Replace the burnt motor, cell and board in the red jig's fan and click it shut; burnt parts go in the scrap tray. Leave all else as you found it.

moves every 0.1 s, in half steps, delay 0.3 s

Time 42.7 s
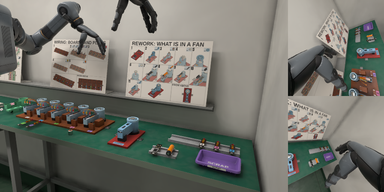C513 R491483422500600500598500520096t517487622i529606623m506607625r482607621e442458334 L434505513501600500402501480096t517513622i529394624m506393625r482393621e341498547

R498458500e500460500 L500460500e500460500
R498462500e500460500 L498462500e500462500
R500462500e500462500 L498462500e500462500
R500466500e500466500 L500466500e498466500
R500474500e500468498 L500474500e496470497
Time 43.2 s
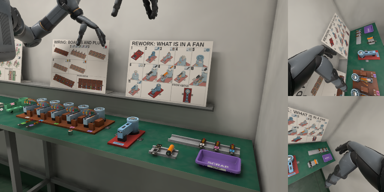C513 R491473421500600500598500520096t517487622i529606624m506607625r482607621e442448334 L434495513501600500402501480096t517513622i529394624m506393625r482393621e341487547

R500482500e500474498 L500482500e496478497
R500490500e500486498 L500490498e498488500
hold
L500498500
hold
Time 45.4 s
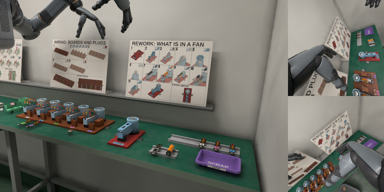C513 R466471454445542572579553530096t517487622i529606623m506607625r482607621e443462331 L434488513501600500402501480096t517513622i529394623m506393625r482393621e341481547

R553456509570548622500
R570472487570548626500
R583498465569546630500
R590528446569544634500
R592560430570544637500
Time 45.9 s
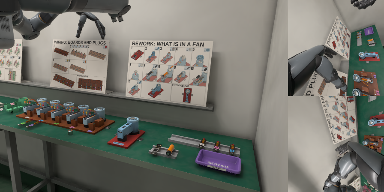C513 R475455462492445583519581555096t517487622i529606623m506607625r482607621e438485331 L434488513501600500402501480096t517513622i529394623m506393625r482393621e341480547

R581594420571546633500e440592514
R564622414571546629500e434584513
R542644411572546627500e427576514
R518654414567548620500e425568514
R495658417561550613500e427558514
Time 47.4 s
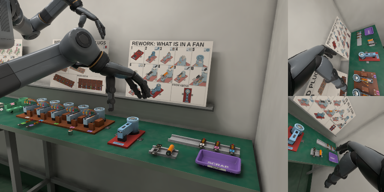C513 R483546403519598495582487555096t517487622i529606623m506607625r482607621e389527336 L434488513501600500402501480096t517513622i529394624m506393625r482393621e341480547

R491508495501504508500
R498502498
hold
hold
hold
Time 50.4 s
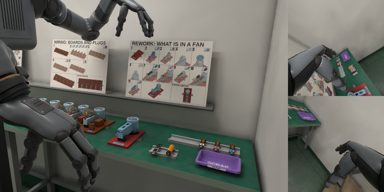C513 R469553325500600500599500489096t517487622i529606623m506607625r482607621e359527320 L496488442500600500407501536096t517513622i529394623m506393625r482393621e435480522

B546500500
B534500500
B521500500
B508500501
B500500507
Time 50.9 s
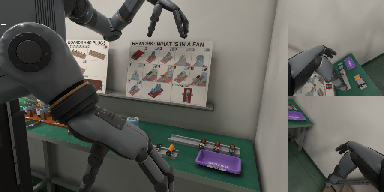C513 R495553315499600500599501489096t517487622i529606623m506607625r482607621e384527310 L522488432500600500407500536096t517513622i529394623m506393625r482393621e460480512

B499500517
B499500530
R506502501 L504502501 B500500541
B500500550
L499500504 B500500558
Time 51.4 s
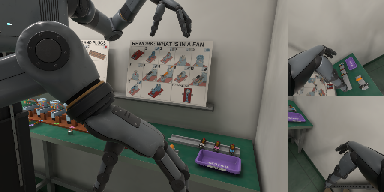C513 R500552320500600500600500495096t517487622i529606623m506607625r482607621e390527309 L520487439501600500405501531096t517513622i529394623m506393625r482393621e457480514

R497498504 B500500564
B500500570
B500500575
B500500578
B500500581
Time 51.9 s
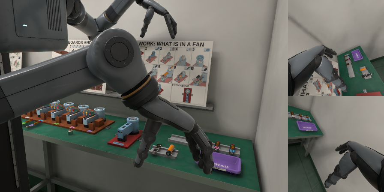C513 R515552343500600500599500516096t517487622i529606623m506607625r482607621e411528309 L509488463501600500401501511096t517513622i529394623m506393625r482393621e430481524

L500500502 B500500581
L498500502 B500500578
B500500575
B500500571
B500500564
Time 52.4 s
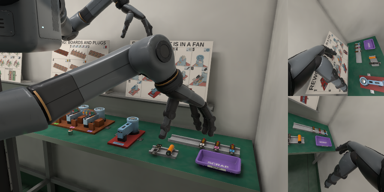C513 R527552379500600500590500544096t517487622i529606623m506607625r482607621e437528316 L486488493501600500402501481096t517513622i529394623m506393625r482393621e393481527

B500500556
B500500547
R500500498 B500500539
L502500498 B500500529
R501500496 B500500518
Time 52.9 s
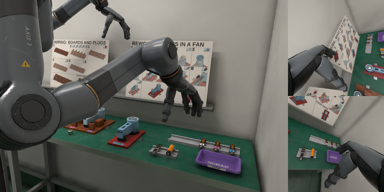C513 R528552411500600500576500565096t517487622i529606623m506607625r482607621e455528327 L461488511501600500409501458096t517513622i529394623m506393625r482393621e364481522

hold
L503498496
hold
hold
hold
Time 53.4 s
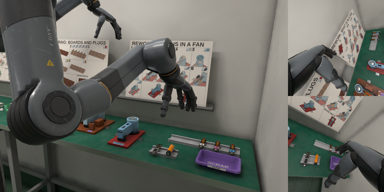C513 R527552416500600500573500568096t517487622i529606623m506607625r482607621e459527330 L456488513501600500411501454096t517513622i529394623m506393625r482393621e357480520

hold
L500500500
L503502494496498497500
L508504487491498495500
L515508480485496494500e500502500
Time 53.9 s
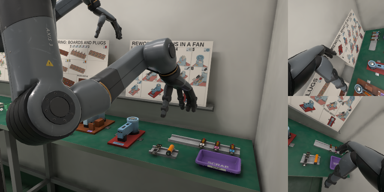C513 R527552416500600500573500568096t517487622i529606623m506607625r482607621e459527330 L456488513501600500411501454096t517513622i529394623m506393625r482393621e357480520

L520510472479494491500e496500499
L523512465471490488500e494504497
L526512455462488485500e495510495
L531512448454484484500e493514495
L534508442448482483500e495516493
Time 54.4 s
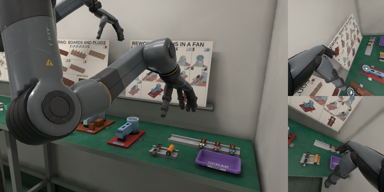C513 R527552416500600500573500568096t517487622i529606623m506607625r482607621e459527330 L461490506509598484414499449096t517513622i529394623m506393625r482393621e357481520

L535504436438478484500e495516491
L535498434429474484500e493518491
L533492434421470487500e493518489
L533484438413468490500e494520487
L534478446404464495500e492520487
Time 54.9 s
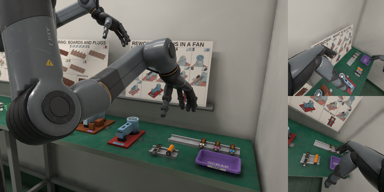C513 R527552416500600500573500568096t517487622i529606623m506607625r482607621e459527330 L471491489529575440423481439096t517513622i529394623m506393625r482393621e356484518

L532474458397462500500e492520487
L532474470388460505500e490518487
L530474486382458510500e490524483
L528480502379458514500e488522482
L526492518374456519500e488520482
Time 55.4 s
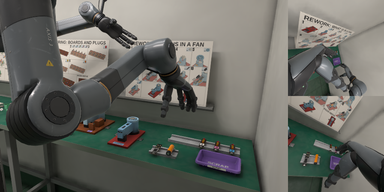C513 R527552416500600500573500568096t517487622i529606623m506607625r482607621e459528330 L481482475557503418442431457096t517513622i529394623m506393625r482393621e354489515

L524508531370456523500e488520482
L518524543368456525500
L511544550367458527500
L505564551367458527500
L498582548369456527500
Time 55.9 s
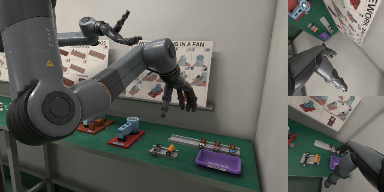C513 R527552416500600500573500568096t517487622i529606623m506607625r482607621e459528330 L488480483585450484458417538096t517513622i529394623m506393625r482393621e351494511

L488596541371454527500e488510482
L480608532375452526500e488508484
L471614520382450522500e488510482
L461618507388448523500e488510482
L454616496396448522500e488508482
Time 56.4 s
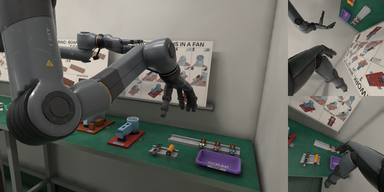C513 R527552416500600500573500568096t517487622i529606623m506607625r482607621e459527330 L486505498580503559441490580096t517513622i529394623m506393625r482393621e348499505

L448614485402446521500e490506485
L445608476412444521500e490508485
L443596472423446520500e492508485
L442588466431448519500e492506487
L442578464441452520500e492504487
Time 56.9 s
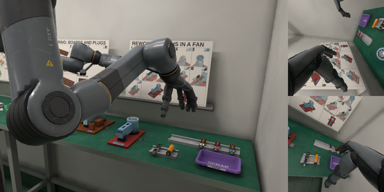C513 R527552416500600500573500568096t517487622i529606623m506607625r482607621e459528330 L472539496542574553409533526096t517513622i529394623m506393625r482393621e345502499

L444566464451456518500e493502489
L450554465459460517500e495504489
L456546468466464516500e495504491
L461536473472470512500e497502494
L469528478480476511500e497502496
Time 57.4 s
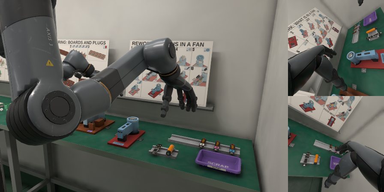C513 R527552416500600500573500568096t517487622i529606623m506607625r482607621e459527330 L456560485512598517406517469096t517513622i529394623m506393625r482393621e342503495

L478518483487484508500e499504496
L487510490491490505500e500502498
hold
L498500500
hold
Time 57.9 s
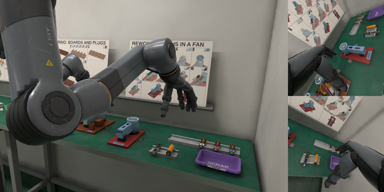C513 R527552416500600500573500568096t517487622i529606623m506607625r482607621e459528330 L448567479502600501414502449096t517513622i529394623m506393625r482393621e341504494

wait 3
Rr501487502
Rr503461495
Rr505440469
Rr503450451
Rr501476455
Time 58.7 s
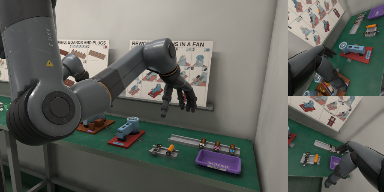C513 R527552416500600500573500568096t517487622i529606623m506607625r484589622e459528330 L448567479501600501414501449096t517513622i529394623m506393625r482393621e341504494

hold
hold
R495504509500494500500t500501500i500499500m500499500r500500497
R489506519500488500500t500506502i499494501m500493500
R484510528500480500500t500512502i499489501m500488500
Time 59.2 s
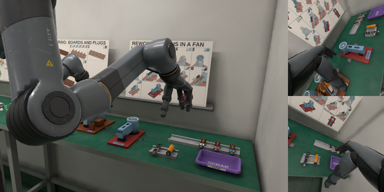C513 R527552416500600500573500568096t517487622i529606623m506607625r487540569e459528330 L448567479501600501414501449096t517513622i529394623m506393625r482393621e341504494

R481514534500476500500t500513501i499493501m500488500
R476516543500470500500t500504500i499495500m500495500
R473518549500466500500t500502499i500495500m500496500
R471520553500464500500i500499500m500499500
R471520553500464500500t500511501i500497501m500495500r500500499
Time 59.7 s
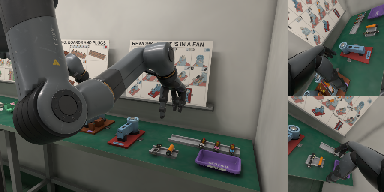C513 R523556424500600500559500581079t517500624i528596625m506594625r487540567e462527331 L448567479501600501414501449096t517513622i529394623m506393625r482393621e341504494

R470520555500464500500t500502500i500499500m500498500
R471520553502464500500t500510501i500495500m500496500r500500499
R471520553502464500500t500497499i500500499m500501500r500500501
R471518553500464500500r500500501
R469518552500464500500
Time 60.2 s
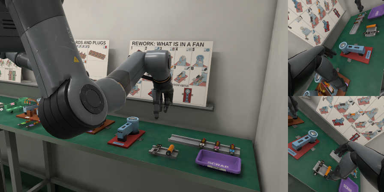C513 R515561439500600499528501596069t517506624i528591625m506590625r487540566e471526337 L448567479501600501414501449096t517513622i529394623m506393625r482393621e341504494

R469520552500464500500
R471520553502464500500t500499500
R470520555502462500500
R471520553500464500500
R471518553500464500500
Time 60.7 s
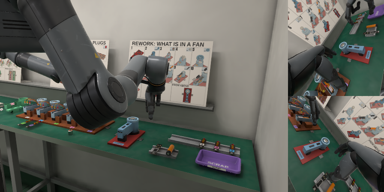C513 R506567453500600500494500600073t517502623i528592624m506591625r487540567e479524347 L448567479501600501414501449096t517513622i529394623m506393625r482393621e341504494

R471518553500464500500
R471520553500464500500
R471520553500464500500
R471518553502464500500
R471518551502466500500
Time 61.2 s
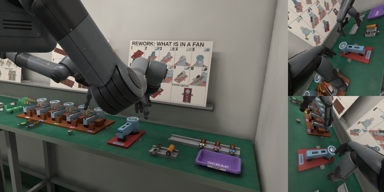C513 R498572468501600499460501592073t517502623i528592624m506592625r487540567e486521362 L448567479501600501414501449096t517513622i529394623m506393625r482393621e341504494

R474516545500470500500
R479514538500474500500
R484510528500480500500 L500500500
R487508520500486500500
R492504515502490500500
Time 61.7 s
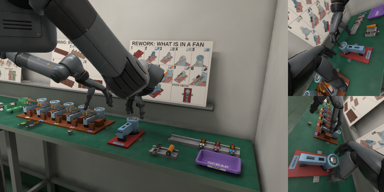C513 R491577481500600500435501576073t517502623i528592624m506592625r487540567e488517380 L448567479501600501414501449096t517513622i529394623m506393625r482393621e341504494

hold
hold
R500500500500500500500
hold
hold
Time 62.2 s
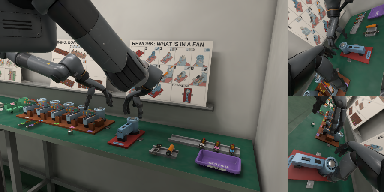C513 R489578484500600500429500570073t517502623i528592624m506592625r487540567e487515385 L448567479501600501414501449096t517513622i529394623m506393625r482393621e341504494

R498514498
R498528498
R498530500
R500520502
R500510500
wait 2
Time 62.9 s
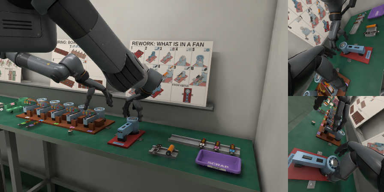C513 R488583484500600500429500570073t517502623i528592624m506592625r487540567e486515386 L448567479501600501414501449096t517513622i529394623m506393625r482393621e341504494

Rt500505500i500496500m500497500
Rt500510500i499490500m500492500
Rt500514500i499487500m500488500
Rt500512500i499488500m500488500
Rt500504500i500500501m500495500
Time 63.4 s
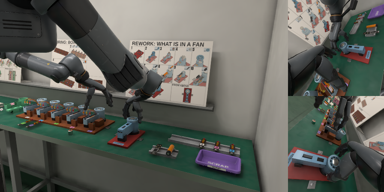C513 R488584484500600500429500570065t517507623i527587624m506588625r487540567e486516386 L448567479501600501414501449096t517513622i529394623m506393625r482393621e341504494

Rt500505500i500497500r500500499
Rt501521497i499489499m500491498r500500497
Rt503534492i499481497m500484496
Rt504537489i498480496m500482494r500500497
Rt504538489i498477496m500480494r500500497
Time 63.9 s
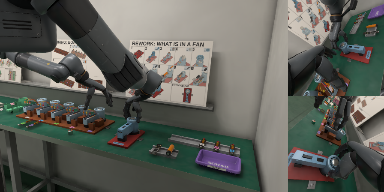C513 R488584484500600500429500570051t517514624i527581625m506581625r487540566e486516386 L448567479501600501414501449096t517513622i529394623m506393625r482393621e341504494

Rr500500497
Rr500500497
Rt504537489i498478496m500481495r500500497
Rt504533491i498480497m500483496
R500494500t503531492i499481497m500484496r500501498
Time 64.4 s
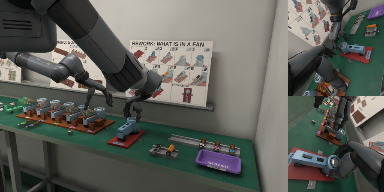C513 R488584484500600500429500570049t516515624i527581625m506580624r487540561e486516386 L448567479501600501414501449096t517513622i529394623m506393625r482393621e341504494

R500486500t503530493i499482497m500485496r500501498
R500474500t503529493
R500468498t503526495i499484498m500486497r500501499
R504474497500508500500t503527494
R510478497500516500500i499483498r500501499
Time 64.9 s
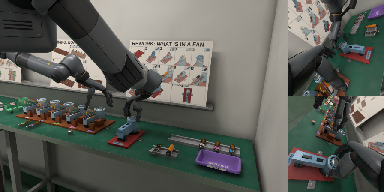C513 R488581484500600500429500570049t516515624i527581625m506580625r487541558e487515386 L448567479501600500414501449096t517513622i529394623m506393625r482393621e341504494

R517490496500524502500t503528494r500501499
R523502495500530500500t504530493i499482497m500485496
R525510491500534500500t504532492m500484496e500510472
R525510491500536500500i498481497e498510471
R527510492500536500500
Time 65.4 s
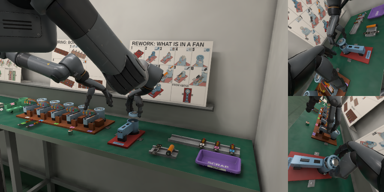C513 R492577483500600500442500581049t516515624i527581625m506580625r486543556e487517381 L448567479501600500414501449096t517513622i529394623m506393625r482393621e341504494

R527508494502536500500
R525510493500536500500
R525510493500536498500
R525508493500536498500t504531492i499482497m500485496
R525510491500536500500
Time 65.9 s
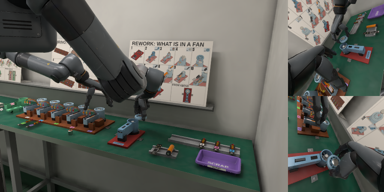C513 R499580481499600500472500596049t517515624i527581625m506579625r486543556e485520374 L448567479501600501414501449096t517513622i529394623m506393625r482393621e341504494

R525510493500536500500e485510488
R527510494500536498500e487510490
R527514494500536498500e480512495
R523524493500534500500e484510498
R515548494500524500500e494502503
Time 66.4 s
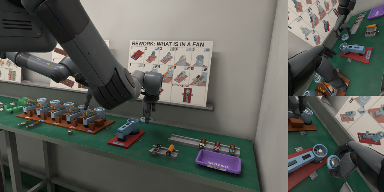C513 R506583479500600500506500600049t517515624i527581625m506579625r486543556e480524371 L448567479501600501414501449096t517513622i529394623m506393625r482393621e341504494

R508568497500512498500e492502511
R504564499500504498500
R500552500500502500500
R500534500
R500524500t502523495i499486498m500489497
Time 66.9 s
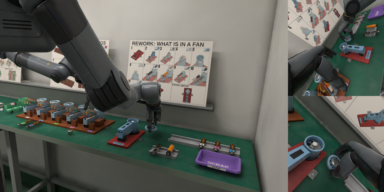C513 R510596478500600499525501597049t517515624i527581625m506579625r486543556e477525373 L448567479501600501414501449096t517513622i529394623m506393625r482393621e341504494

Rt501508499i500495499m500496499
Rt500499500i500501500m500501500
R500502498i500502500m500502500
Rt500499500i500502500m500502500
Rt500499500i500503500m500503500
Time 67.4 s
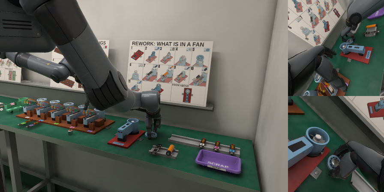C513 R510601478500600500525500597051t517513623i527581625m506580624r486543556e476525375 L448567479501600501414501449096t517513622i529394623m506393625r482393621e341504494

Rt500494500i501506500m500506500r500499502
Rt500488500i501513500m500513500r500499505
Rt500487500i501514500m500514500r500498506
Rt500494500m500513500r500498506
R500500500t501500500i500499500r500499505
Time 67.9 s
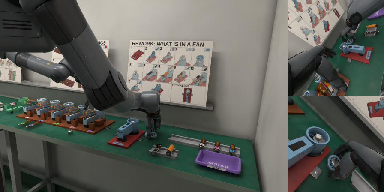C513 R510601478500600500525500597065t517506624i527589625m506587624r487542558e476525375 L448567479501600501414501449096t517513622i529394623m506393625r482393621e341504494

R500496500t500502500i499494500r500500504
R500488500t500502500
R500480500m500495500
R500478500m500493500
R500486500
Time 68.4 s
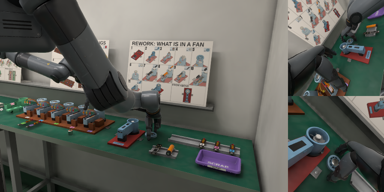C513 R510600478500600499525500597078t517501624i528592625m506599624r487540566e476526375 L448567479501600501414501449096t517513622i529394623m506393625r482393621e341504494

Rm500497500
hold
R500498502
hold
Lr500502500
Lr502520501
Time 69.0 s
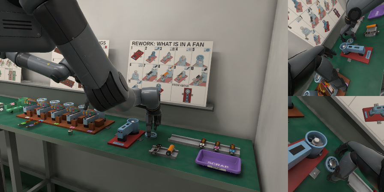C513 R510597478500600499525501597074t517502624i528592625m506592624r487540566e477525374 L448567479501600501414501449096t517513622i529394623m506393625r482393621e341504494

Lr504551488
Lr505561459
Lr503542448
Lr500514461
Lr500499486
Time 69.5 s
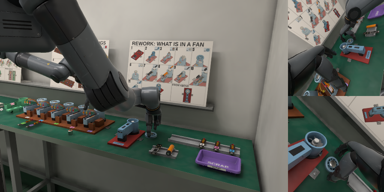C513 R510597478500600499525501597074t517502624i528592625m506592624r487540566e477525374 L448567479501600501414501449096t517513622i529394623m506393625r486446606e341504494

Lr500499495
R501498496 Lt500497501i500502501m500503500r500500498
R502488482500492500500 L506504497500506500500t500492502i499508501m500508500
R505474466500486500500 L515508494500514502500t500488502i499511501m500512500
R505460448500478500500 L523510491500518502500t500490501i499512500m500512500
